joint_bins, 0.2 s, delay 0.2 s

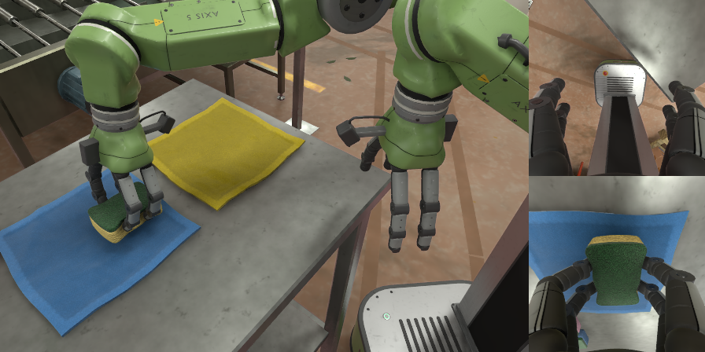R joints -13 51 13 27 157 97 28, 706 -26 897, 14 14 -98, -71 71 0, 44, tips 18 -30 148, 18 29 148, -18 29 148, -18 -30 147. L joints -35 -54 89 79 118 150 -117, 316 35 945, 0 0 -100, 0 -100 0, 126, tips 18 74 147, 18 -74 147, -18 -74 147, -18 74 147. Torso joints 738. Camera 511 403 1358, -3 -72 -69, -100 7 -2

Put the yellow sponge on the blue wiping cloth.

128 128 128 128 128 128 128 57 128 128 128 128 128 128 128 128 128 128 128 128 128 128 128 128 128 128 128 255 128 128 128 128 128 128 128 128 128 128 128 128 128
